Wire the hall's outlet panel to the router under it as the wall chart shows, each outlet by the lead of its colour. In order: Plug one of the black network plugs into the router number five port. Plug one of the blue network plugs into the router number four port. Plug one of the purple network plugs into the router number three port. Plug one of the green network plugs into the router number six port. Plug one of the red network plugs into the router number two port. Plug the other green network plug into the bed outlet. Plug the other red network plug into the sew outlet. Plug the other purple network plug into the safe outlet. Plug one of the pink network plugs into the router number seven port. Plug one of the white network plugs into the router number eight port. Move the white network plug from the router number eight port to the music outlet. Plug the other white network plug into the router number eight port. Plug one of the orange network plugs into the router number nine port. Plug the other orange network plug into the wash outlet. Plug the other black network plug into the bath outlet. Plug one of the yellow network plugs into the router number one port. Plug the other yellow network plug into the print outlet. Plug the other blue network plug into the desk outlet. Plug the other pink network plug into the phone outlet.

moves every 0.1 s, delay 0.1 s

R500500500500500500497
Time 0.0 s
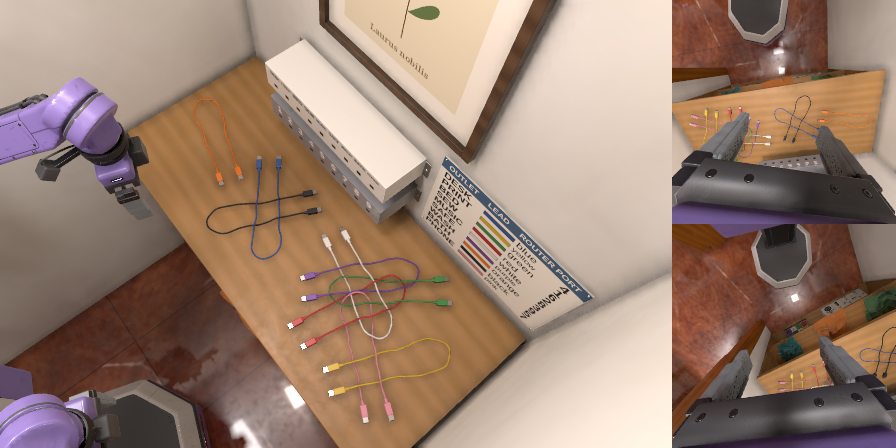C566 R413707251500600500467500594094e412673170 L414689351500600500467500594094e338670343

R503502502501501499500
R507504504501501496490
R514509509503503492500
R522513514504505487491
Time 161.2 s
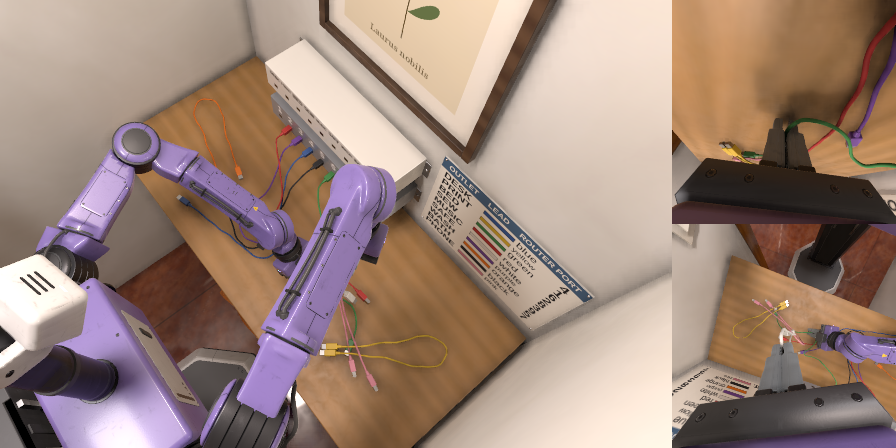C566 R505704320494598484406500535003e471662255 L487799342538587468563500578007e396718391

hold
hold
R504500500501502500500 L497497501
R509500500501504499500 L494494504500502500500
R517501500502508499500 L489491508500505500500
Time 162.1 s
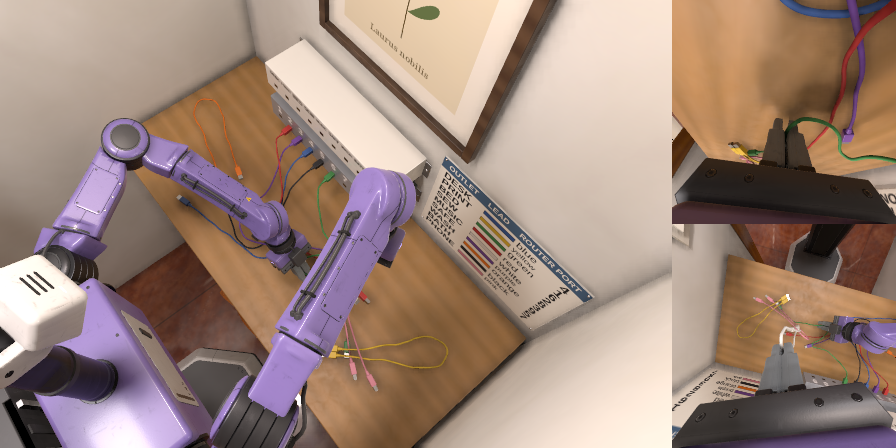C566 R513705320493599487411499546003e475664256 L482796346536587466568500573007e389718393

R528505507503519497500 L476503522501508502500
R527506509503521497500 L478505521501507502500
R525507510503522497500 L480506519501506501512
R523507511503523497500 L485507515501504501500
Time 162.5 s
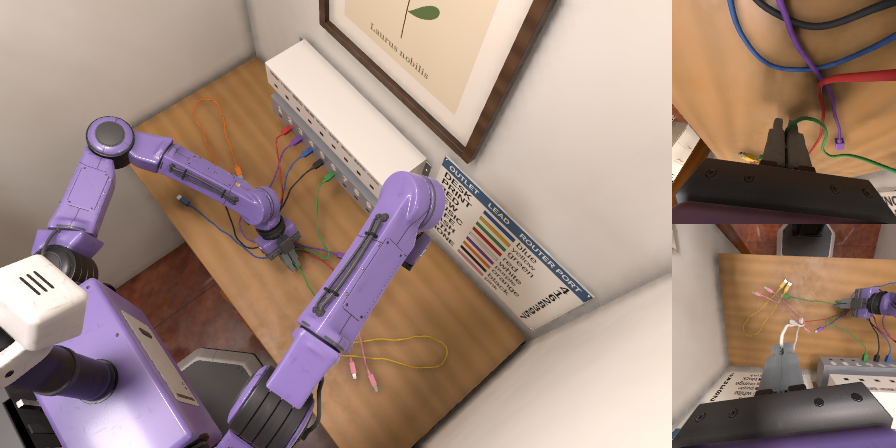C566 R524707322493599492424500565003e479668260 L474796354532588464575500566007e381720395

R520506509503523497500 L489507511501502501522
R514503507502523497500 L494506506500501501500
R508501504502524498500
R504499502501524499500 L499500500
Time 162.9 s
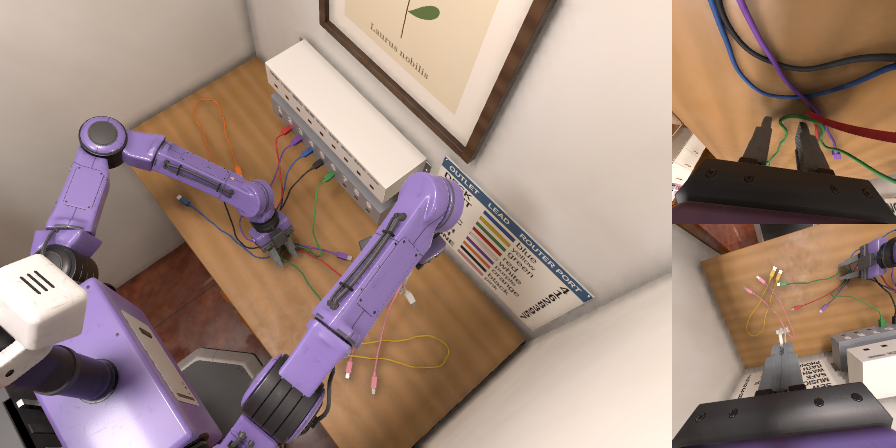C566 R531709326495600497445500584003e482672264 L469799358529588463577501563034e377721396

R501498501501524499500 L499495500
R500498500500523499500 L498488500
R499498500500523499500 L497480500500501500500e493494500
R500498500500523499500 L496471500e490492500
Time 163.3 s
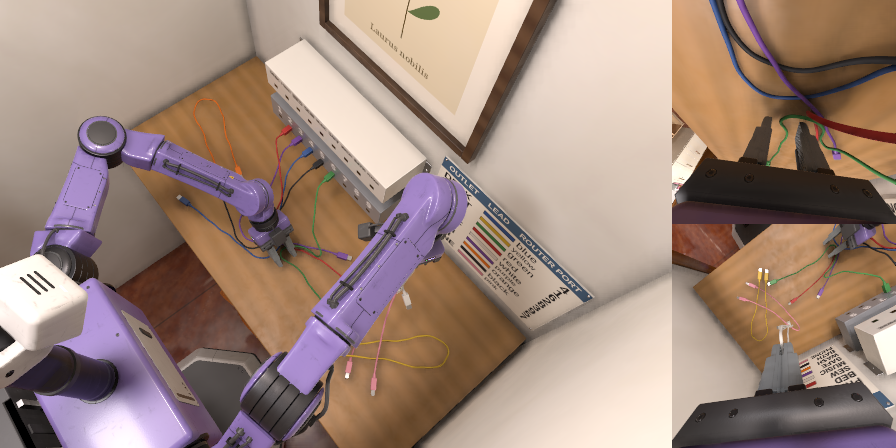C566 R532708326496600499472500596003e481672264 L469797358529588463578501563034e376720396

R500497500500524499500 L496466501500502500500e488489500
R500497500500524499500 L496463500500502500500e491487499
R500498499500523499500 L496466500500502500500e492489499
R500498500500523499500 L497473500
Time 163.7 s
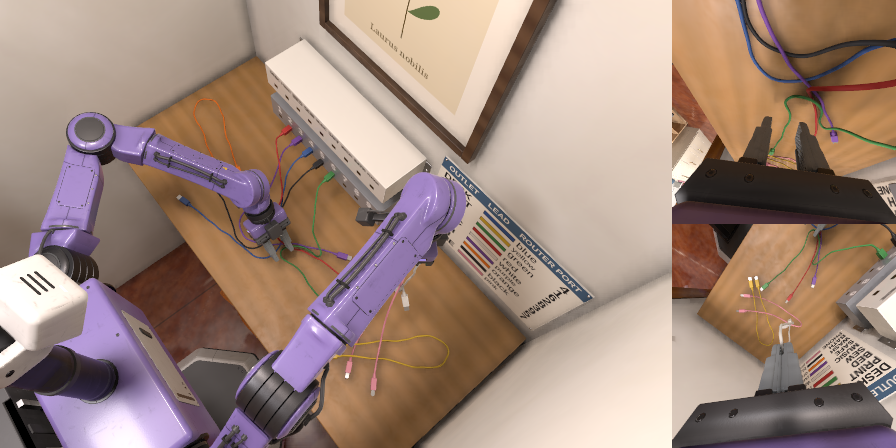C566 R532708326497600500501500600003e480672265 L468786359529588463579500562034e372717396

R500498500500523499500 L498481500500501500500
R500498500500524500500 L499490500
R501498500500524499500
R501498500500523499500 L500499500
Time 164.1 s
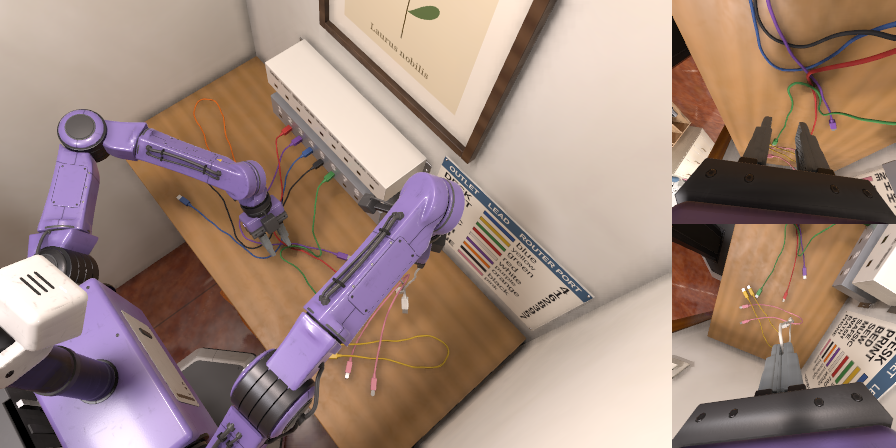C566 R532707326498600500530500596003e478671265 L467778359528588462580500561034e370714396

R500498500500523499500
R500498500500523499500
R500497500500524499500
R500497500500524500500
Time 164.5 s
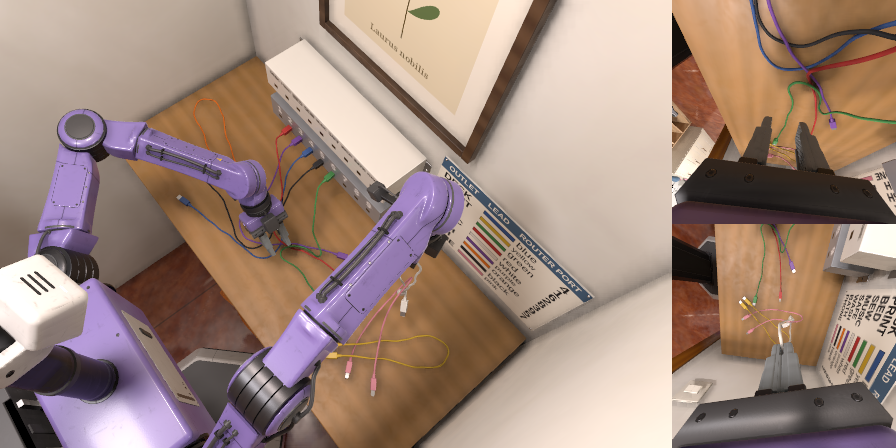C566 R532707326499600501556500583003e477671266 L467778359528588462580500561034e370714396

R500497499499523500500
R500498499499522500500
R500499500499521499500
R500499500500517499500
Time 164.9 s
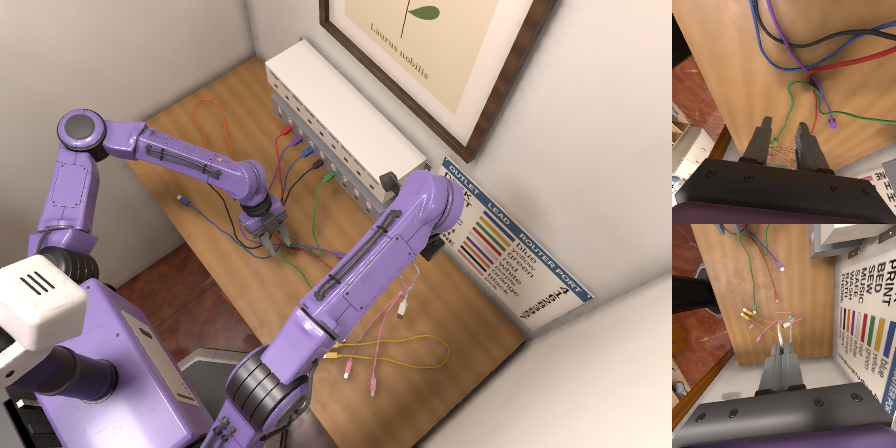C566 R532706326500600500577500564003e477672267 L467778359528588462580500561034e370714396

R500499500500512500500
R500499499500506500500
hold
R500500500500501500500
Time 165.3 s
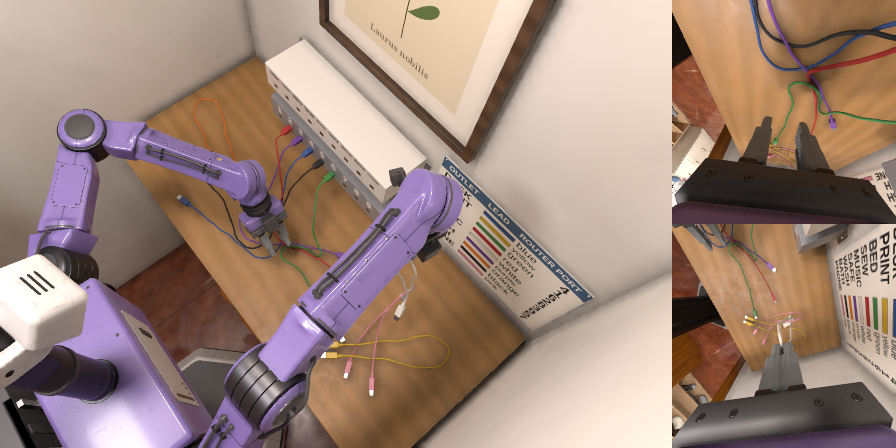C566 R532705326500600500587500550003e476672267 L467778359528588462580500561034e370714396

hold
hold
hold
hold
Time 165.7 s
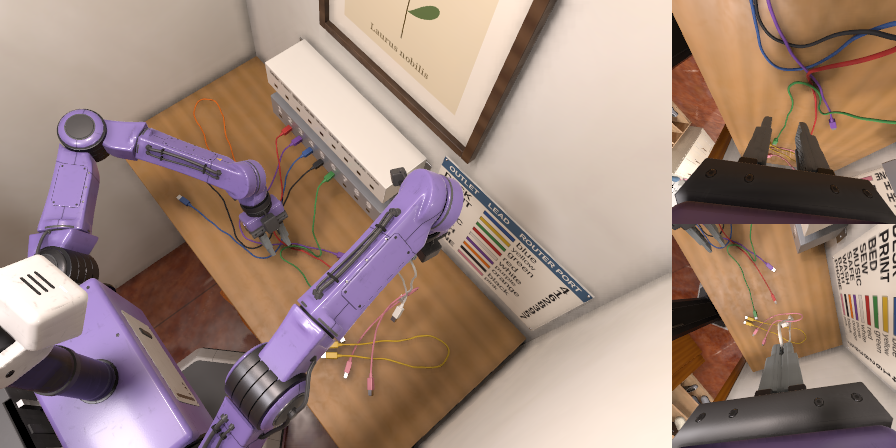C566 R532705326500600500587500549003e476672267 L467778359528588462580500561034e370714396

hold
hold
hold
hold
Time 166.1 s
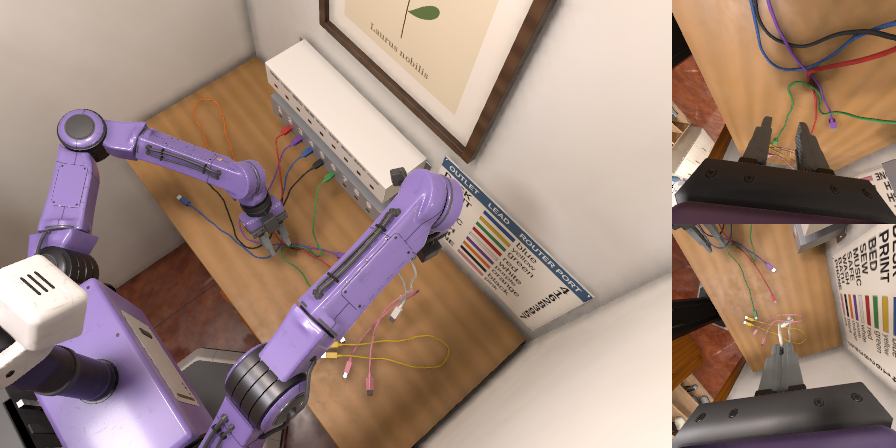C566 R532705326500600500587500549003e476672267 L467778359528588462580500561034e370714396

hold
hold
hold
hold
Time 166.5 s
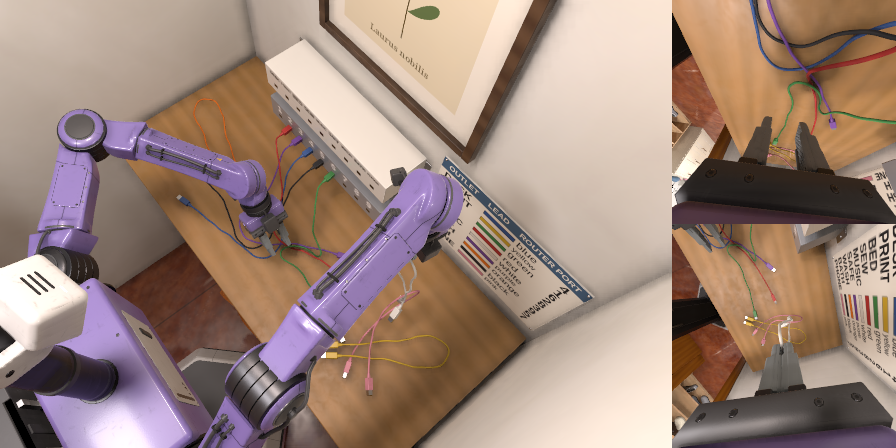C566 R532705326500600500587500549003e476672267 L467778359528588462580500561034e370714396

hold
hold
hold
hold
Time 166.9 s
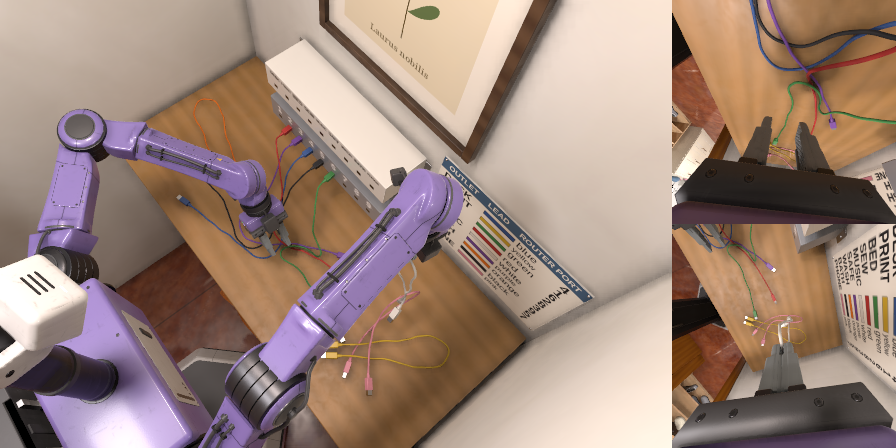C566 R532705326500600500587500549003e476672267 L467778359528588462580500561034e370714396

hold
hold
hold
R500500499500492500500
